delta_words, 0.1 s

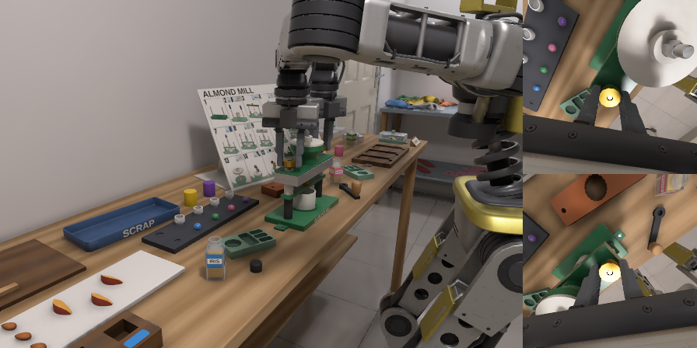R 146 227 929, 0 100 0, 88 0 48, 28. L 61 225 793, 0 100 -1, 98 0 -21, 29. Base. Camera 1193, 0 31 95, 100 0 0

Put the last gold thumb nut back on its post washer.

R right 1 ccw 4 open 10 L down 1 cw 29 tipright 1 close 10 B500500500
